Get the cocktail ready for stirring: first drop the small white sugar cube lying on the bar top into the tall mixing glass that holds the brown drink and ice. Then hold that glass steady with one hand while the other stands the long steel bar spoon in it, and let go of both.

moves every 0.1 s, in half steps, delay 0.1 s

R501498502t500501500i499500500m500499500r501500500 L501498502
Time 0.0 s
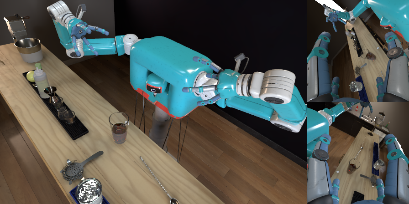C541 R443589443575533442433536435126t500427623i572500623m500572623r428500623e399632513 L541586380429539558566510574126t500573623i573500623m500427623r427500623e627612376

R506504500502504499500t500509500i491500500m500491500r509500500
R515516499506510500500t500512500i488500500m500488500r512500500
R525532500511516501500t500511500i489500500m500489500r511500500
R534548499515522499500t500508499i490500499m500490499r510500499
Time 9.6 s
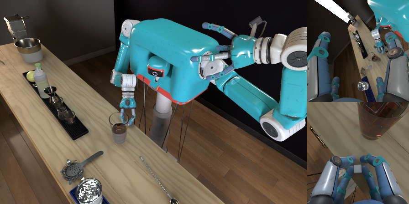C541 R480687426504578438426544550019t500485622i513500622m500517623r482500623e457681519 L541561380429540558567510574126t500573623i573500623m500427623r427500623e608605360

Rt500507495i489500493m500485491r515500492
R501488502t500505497i493500496
R499476503t500502499i498500499
R498460501t500498501i503500501m500490495r510500495
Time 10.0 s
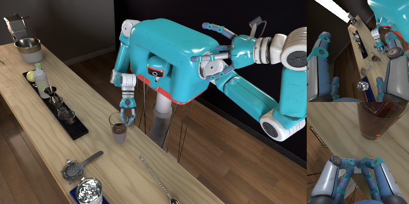C541 R480685426504578438426544550013t500491619i505500617m500516622r483500622e457681518 L541561380429540558567510574126t500573623i573500623m500427623r427500623e608605360

R496444501t500493503i510500505m500498499r502500499
R493426498e491486453
R492412494498500501500t500499500i502500501m500492496r508500496e486478439
R492406490496500499500t500506497i492500496m500485493r515500493e491474434
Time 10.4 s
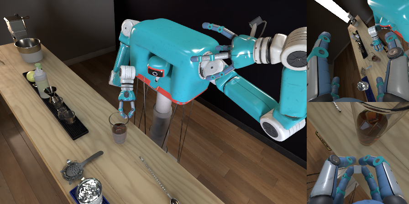C541 R478670426504578437426545550020t500485621i513500621m500517622r481500622e455678508 L541561380429540558567510574126t500573623i573500623m500427623r427500623e608605360

R491406484494500500500i490500495e494470430
R491410472494498500500e495464426
R490418457494498500500i497500498m500486493r514500493e495458426
R489434441492498501500t500498501i502500501m500490495r510500495
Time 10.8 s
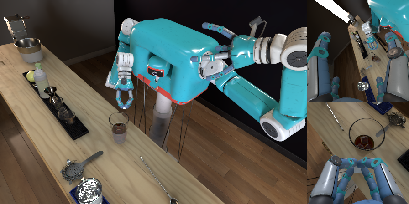C541 R476651419505575434425547547013t500490618i505500617m500516622r482500622e454670492 L541561380429540558566510574126t500573623i573500623m500427623r427500623e608605360

R487452428492498501500t500493503i510500504m500498499r503500499
R488478432492498501500
R491502442492498501500t500499501i502500501m500492497r509500497
R495514460t500506497i492500496m500485493r515500493
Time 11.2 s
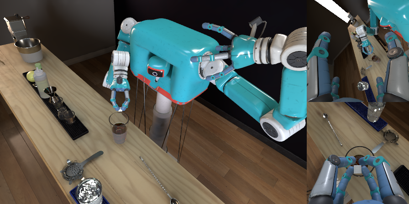C541 R474646405506571430425550543020t500485621i513500620m500517622r482500622e453664484 L541561380429540558566510574126t500573623i573500623m500427623r427500623e608605360

R498514475497500499500t500507497
R501508489
hold
Rt500498501i502500501m500490495r510500495
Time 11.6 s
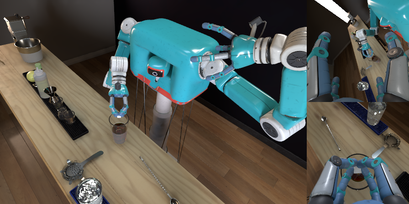C541 R473648401507570429425551543013t500490619i505500617m500516622r482500622e454664484 L541561380429540558567510574126t500573623i573500623m500427623r427500623e608605360

Rt500493503i509500505m500498499r503500499
R501498502
Rt500499501i502500501m500491496r509500496
Rt500506497i492500495m500485492r515500492
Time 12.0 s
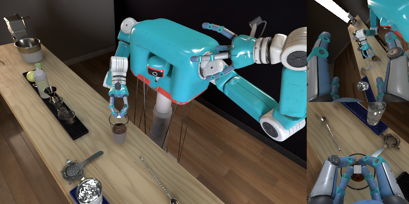C541 R473648401507570429425551542020t500485621i512500621m500517622r482500623e454665485 L541561380429540558567510574126t500573623i573500623m500427623r427500623e608605360

Rm500485493
hold
Ri498500499r514500493
Rt500498501i503500502m500491496r509500496
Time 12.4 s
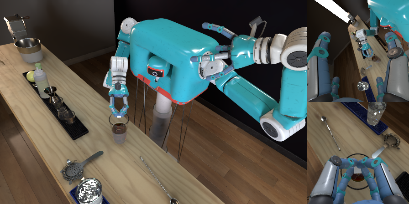C541 R473648401507570429425551542013t500490618i505500616m500516622r482500622e454665485 L541561380429540558567510574126t500573623i573500623m500427623r427500623e608605360

Rt500493503i510500505m500498499r503500499
hold
Rt500499501i502500501m500492497r508500497
Rt500506498i493500496m500486494r514500494
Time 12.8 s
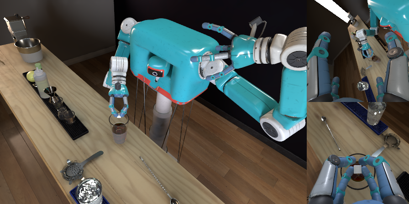C541 R473648401507570429425551542020t500484621i513500621m500517622r481500622e454665485 L541561380429540558567510574126t500573623i573500623m500427623r427500623e608605360

Rt500507497i490500495m500485493r515500493
hold
Ri497500498
Rt500499501i501500501m500489495r511500495
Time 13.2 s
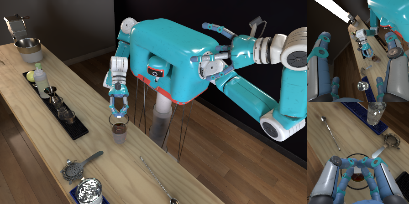C541 R473648401507570429425551542012t500490619i505500617m500516622r482500622e454665485 L541561380429540558567510574126t500573623i573500623m500427623r427500623e608605360

Rt500493503i510500504m500498499r503500499
hold
Rt500498501i503500502m500493497r508500497
Rt500506497i493500496m500486493r515500493
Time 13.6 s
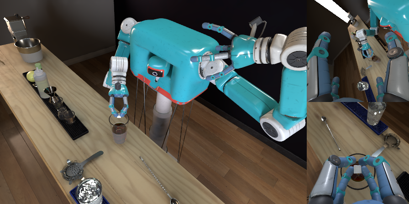C541 R473648401507570429425551542020t500485621i513500620m500517622r481500622e454665485 L541561380429540558567510574126t500573623i573500623m500427623r427500623e608605360

Ri490500495m500485492
Rm500486493
Ri497500499m500486493
Rt500499501i501500501m500489495r511500495
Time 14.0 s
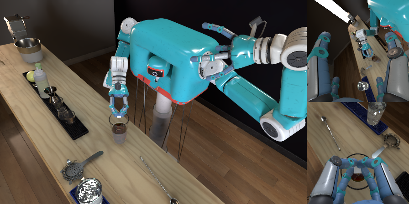C541 R473648401507570429425551542013t500490619i505500617m500516622r482500622e454665485 L541561380429540558567510574126t500573623i573500623m500427623r427500623e608605360

Rt500493503i510500505m500498499r503500499
Ri509500504
Rt500498501i503500502m500493497r508500497
Rt500506497i493500496m500486493r514500493
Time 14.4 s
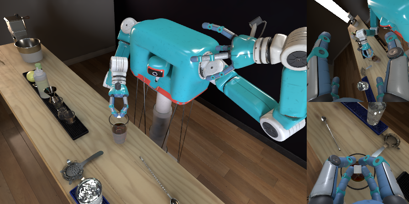C541 R473648401507570429425551542020t500485621i512500620m500518622r482500623e454665485 L541561380429540558567510574126t500573623i573500623m500427623r427500623e608605360

Ri490500495m500485493r515500493
Ri492500496
Ri497500498r514500493
Rt500498501i503500502m500491496r509500496
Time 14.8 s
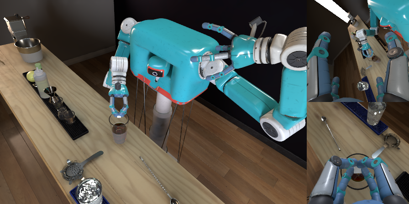C541 R473648401507570429425551542013t500490619i505500617m500516622r482500622e454665485 L541561380429540558567510574126t500573623i573500623m500427623r427500623e608605360

Rt500493503i510500504m500498499r502500499
Ri509500504
Rt500499500i501500500m500491496r509500496
Rt500506497i492500496m500485493r516500493
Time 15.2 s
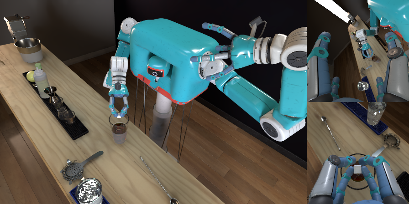C541 R473648401507570429425551542019t500485621i513500620m500517622r481500622e454665485 L541561380429540558567510574126t500573623i573500623m500427623r427500623e608605360

Rt500507497
Rr515500493
hold
Rt500500501i499500500m500487494r513500494 L498504501499498498500t500493500i493500500m500507500r507500500
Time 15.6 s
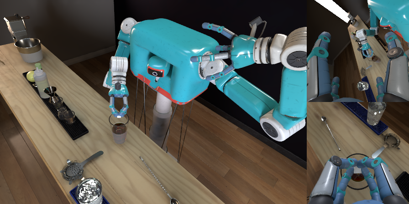C541 R473648401507570429425551542012t500491619i505500617m500516622r482500622e454665485 L541561380429540558567510574126t500573623i573500623m500427623r427500623e608605360

Rt500494502i507500503m500495497r506500497 L491522497497496492500t500488500i488500500m500512500r512500500
R501494502t500487504i516500505m500505500r496500500 L483546493498494486500t500488500i488500500m500512500r512500500
R501490502t500484504i520500506m500510501r491500501 L475570489496490482500t500491500i489500500m500511500r511500500
R502488506i517500504m500511501r491500501 L470584487495486478500t500494500i489500500m500511500r511500500
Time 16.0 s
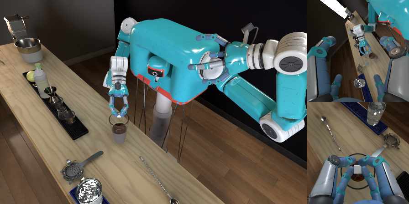C541 R473647401507570429425551542027t500480622i517500621m500520622r479500622e454664484 L538571378430547554563506577106t500560623i560500623m500440623r440500623e609608361

R499490517i510500502r492500501 L468590487494486477500t500495500i489500500m500511500r511500500e516526510
R495492531496500499500m500504500r497500500 L468592487495488478500t500495500i489500500m500511500r511500500e514520510
R495494542487500500500m500501500 L470592487495488478500t500494500i489500500m500511500r511500500
R496498546482498497500m500499500e490534552 L471590489495488478500t500493500i489500500m500511500r511500500
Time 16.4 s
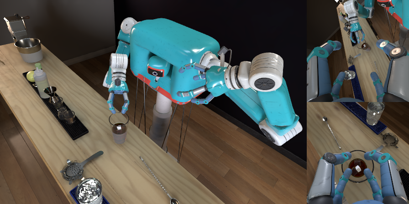C541 R472646407507567426425552540041t500474624i526500623m500528623r473500623e453667489 L531592375434560545556498583088t500554624i548500623m500452623r452500623e612614363

R494502546480498496500 L471590489496488480500t500492500i488500500m500512500r512500500
R494504544478498497500 L471590489496488480500t500491500i488500500m500512500r512500500
R495508542479498499500 L473592488496488480500t500491500i488500500m500512500r512500500
R496514539479498499500 L475592487496488480500t500490500i487500500m500513500r513500500
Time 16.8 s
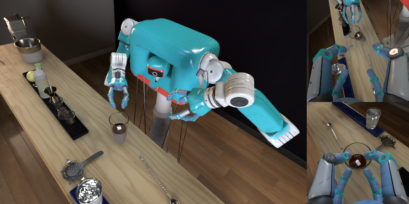C541 R471647416509554416426560530040t500473624i526500623m500527623r473500623e453675503 L524613372441571538547493588065t500544624i535500624m500465624r465500624e613618364

R497518535478498497500 L475592489496488480500t500488500i487500500m500513500r513500500
R497524530478498497500 L473592490496488480500t500487500i494500500m500506500r506500500
R498530526478498497500 L473592490495488478500t500487499i494500499m500506499r506500499
R498534520478498497500 L475592489495488478500t500489499i498500499m500502499r502500499
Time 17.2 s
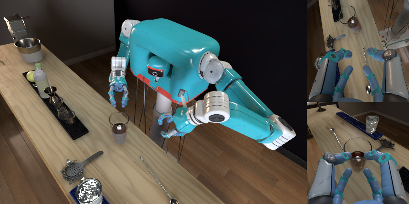C541 R470652423511539409426565519040t500473624i526500623m500527623r473500623e456681523 L518634369450581530538489592040t500529624i524500624m500476624r476500624e610621363

R500540513476498497500e517510589 L478592490493488479500t500494497i487500495m500513495r513500495
R502546506478498497500e514504580 L478594490496486480500t500499500i498500500m500502500r502500500
R501550497478498497500e512500563 L479594492495486478500t500497499i495500498m500505498r505500498
R503552489482500497500e509498541 L479594492494486477500t500487495i485500492m500515492r515500492
